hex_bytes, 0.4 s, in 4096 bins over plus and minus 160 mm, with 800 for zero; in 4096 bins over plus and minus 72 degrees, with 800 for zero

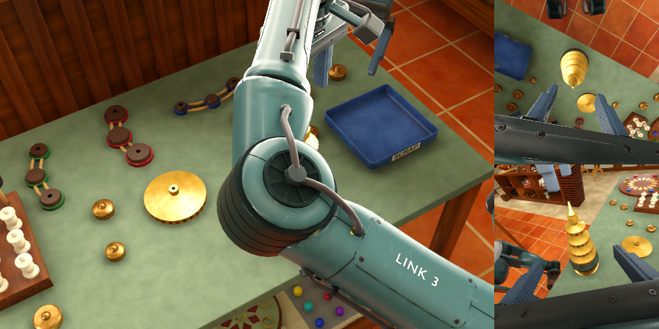R 113 604 720, -37 50 -78, -90 0 43, 110. L 49 539 579, 0 100 -1, -74 0 -67, 59. Base. Camera 891, -4 77 64, 100 5 0

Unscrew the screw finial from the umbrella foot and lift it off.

8008008008008008000007CF7DA9A37FD8059AA7D1800800800
